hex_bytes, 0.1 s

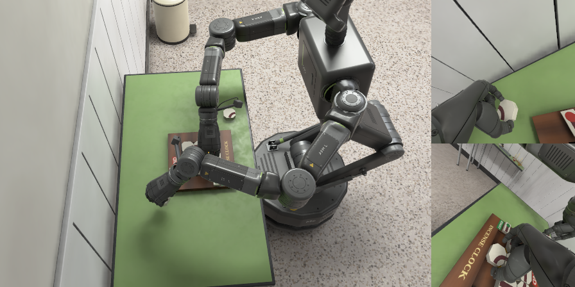R 2 1182 723, 0 100 0, 7 0 -100, 40, tips 15 9 125, 15 83 126, 6 44 66, -10 42 57, -22 41 52. L -168 1161 547, 0 100 0, 94 0 33, 29, tips 15 -16 124, 15 -75 125, 7 -44 63, -10 -41 57, -22 -41 51. Camera 2027, 0 84 54, 100 -1 0

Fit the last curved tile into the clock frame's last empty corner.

8377817D980081A78E7888008008008008008008007F68258008008007F18117F78F39078037FE7FD94EDA98008008008008008008008008007F57EE7F0800800800
